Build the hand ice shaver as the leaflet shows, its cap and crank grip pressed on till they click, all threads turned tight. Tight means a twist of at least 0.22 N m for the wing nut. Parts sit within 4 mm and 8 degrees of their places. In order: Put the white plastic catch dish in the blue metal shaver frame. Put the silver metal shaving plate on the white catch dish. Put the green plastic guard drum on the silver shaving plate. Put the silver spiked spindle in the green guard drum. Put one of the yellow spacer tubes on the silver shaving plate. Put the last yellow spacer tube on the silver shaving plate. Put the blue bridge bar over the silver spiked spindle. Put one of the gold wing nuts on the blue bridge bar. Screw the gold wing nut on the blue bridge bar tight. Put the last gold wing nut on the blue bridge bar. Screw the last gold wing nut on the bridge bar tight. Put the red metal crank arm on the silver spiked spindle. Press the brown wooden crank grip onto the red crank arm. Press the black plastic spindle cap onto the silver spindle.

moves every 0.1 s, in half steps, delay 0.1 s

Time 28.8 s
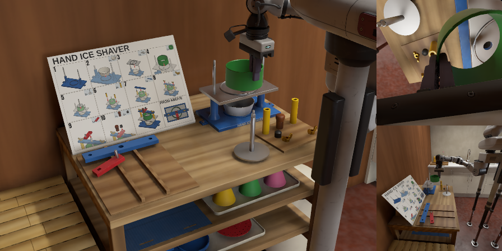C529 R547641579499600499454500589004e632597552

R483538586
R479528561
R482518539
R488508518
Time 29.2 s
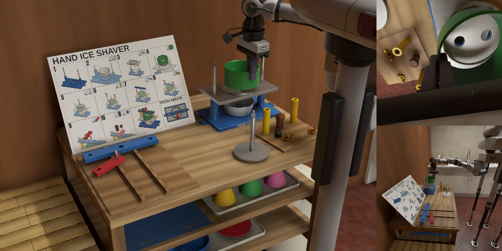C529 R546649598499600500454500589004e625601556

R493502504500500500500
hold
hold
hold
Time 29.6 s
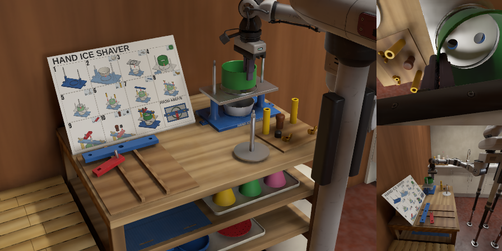C529 R544650600499600500454500589004e623601557

R500502500
R500506498
R500510498
R500512498
R500512500
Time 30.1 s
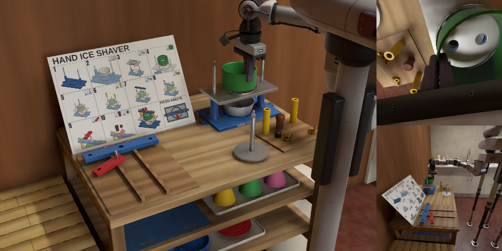C529 R545651600499600500454500589004e623602557

R500512500
R500510500
R500508500
R500504500
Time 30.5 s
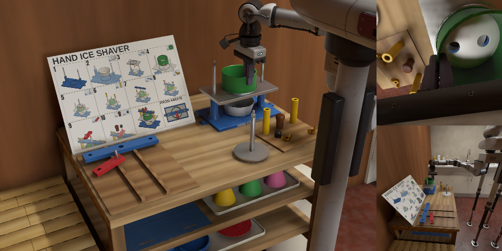C529 R545653600499600500454500589004e624603557

hold
R500502500500500502500
hold
R500502500500500500518
hold
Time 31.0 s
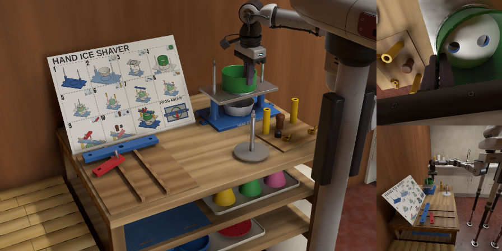C529 R545654600499600500454499589004e624603557

hold
hold
hold
hold
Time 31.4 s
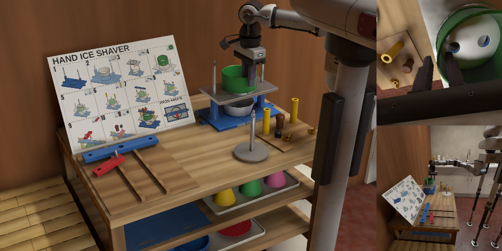C529 R545654600499600500454499589022e624603557

hold
R500488500
R500472500500500500503
R500446500
R499426498
R500426490
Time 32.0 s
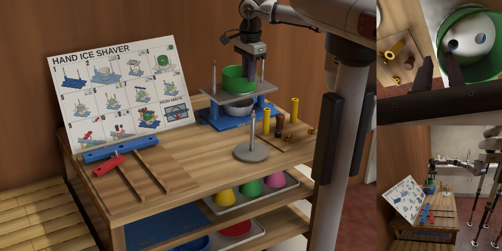C529 R545648600499600500454499589025e623600557

R500440475
R499466444
R496486413500500500505
R496506390
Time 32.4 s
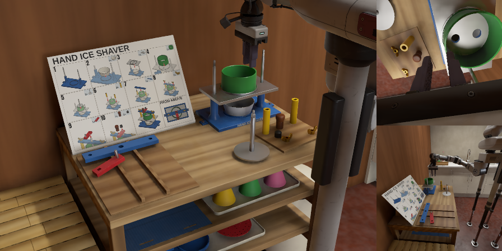C529 R544636594499600500454499589025e624594555

R496518380e532508485
R495526375
R495528377
R496526388500500500500
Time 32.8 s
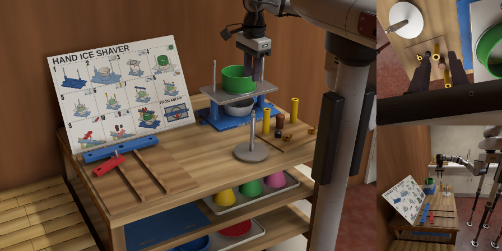C529 R543639569499600501454499589030e631594552

R497520403
R496512429
R498506456
R498502481
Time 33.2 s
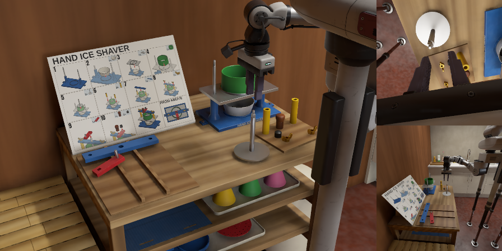C529 R543643549500600501454499589030e633594550

R499500494
hold
hold
R500514498
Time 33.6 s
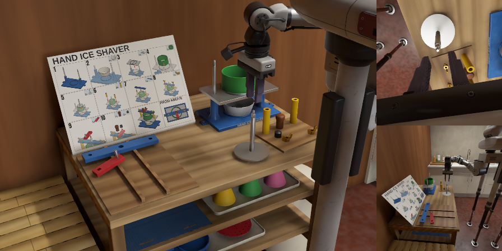C529 R543643547500600501454499589030e633593550

R500528498
R500544498498500500500
R500552498
R499548498
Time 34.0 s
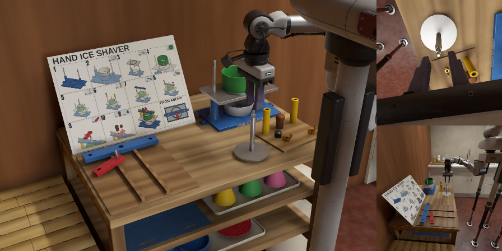C529 R543650546500600500454500589030e633596551

R499534498
R500518500
hold
hold
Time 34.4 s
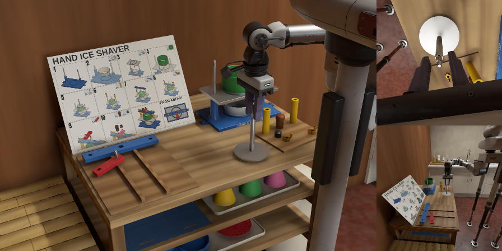C529 R543656546500600500454500589030e633599552

R500500500500500500470
hold
hold
hold
hold
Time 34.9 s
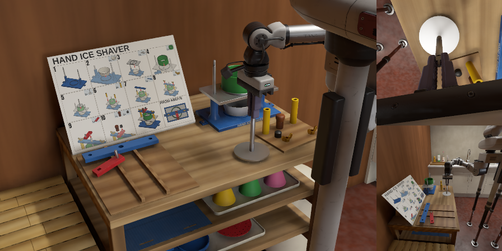C529 R543656546500600500454500589009e633600552

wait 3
R500486500
R499470504
R494444517
R489420530
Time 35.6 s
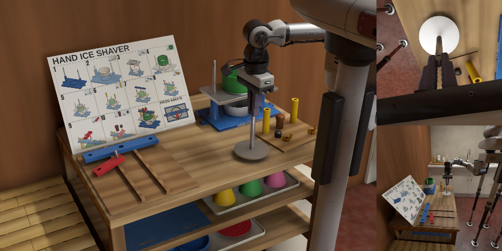C529 R543654546500600499454500589008e633598551

R487400544
R487390554
R490390566
R496396575
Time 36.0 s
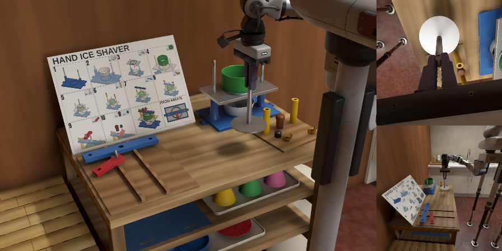C529 R540634555500600499454501589008e629590551

R502406587
R504416596
R507434607
R509452615
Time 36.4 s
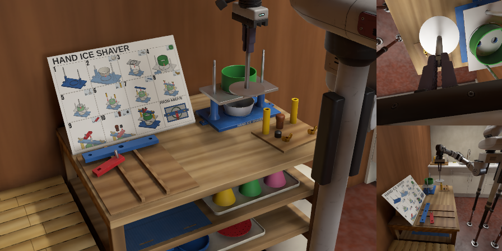C529 R540614573500600499454500589008e624582552

R508480621500500500500
R504504622
R492526609
R485536589
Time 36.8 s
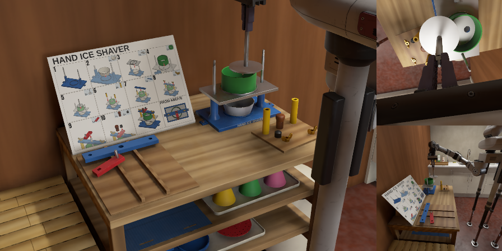C529 R541608598499600499454500589008e614581555

R484534560
R487526536
R494514515500500500500
hold
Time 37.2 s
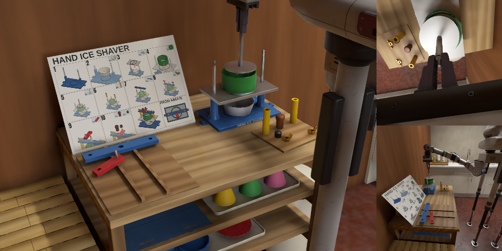C529 R539614612499600500454500589008e606584559

hold
hold
R498500500
R498504500
R498508501502500500500
